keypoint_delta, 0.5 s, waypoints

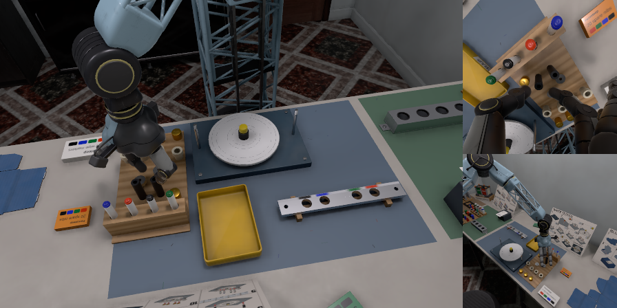R -210 523 397, -3 100 2, -85 -4 53, 33, tips 0 -29 176, 30 124 157, 0 28 178, -30 124 157. Base. Camera 620, -4 77 64, 100 6 0

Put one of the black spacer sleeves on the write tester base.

R500533499505500498497500503t500501500i500500501m500500500r500500501 B500500500
